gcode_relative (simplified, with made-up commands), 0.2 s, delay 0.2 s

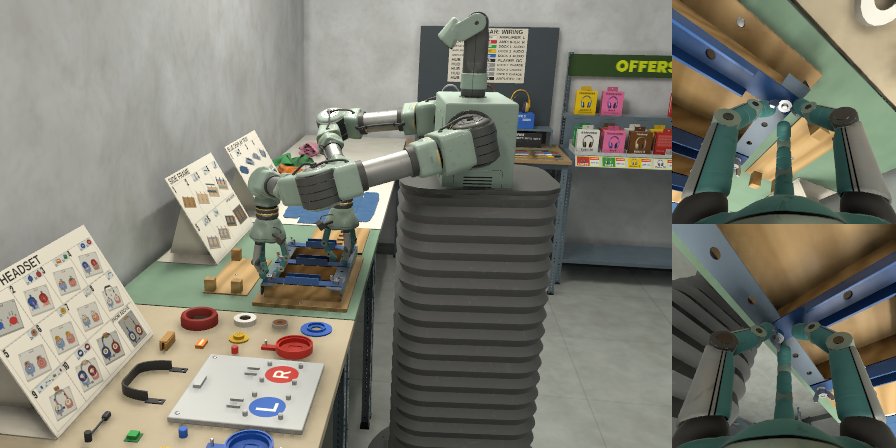R 355 -50 66, 0 0 -100, 38 -92 0, 24, tips 0 -21 147, 16 9 147, -16 10 146. L 543 78 66, 0 0 -100, 48 88 0, 23, tips 0 21 147, 15 -11 146, -16 -10 147. Base. Camera 276 1729 702, 5 -96 -29, -100 -6 1

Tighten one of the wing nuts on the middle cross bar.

T1 G91 G1 X-1.7 Y-1.5 Z0.6 A0.1 B0.2 C-15.7 S22.1
T1 M100 (thumb) 0.0 0.4 -1.0
T2 G91 G1 X-2.7 Y-0.4 Z-0.1 A0.0 B0.0 C-15.7 S20.3
T2 M100 (thumb) 0.0 -1.1 -0.1
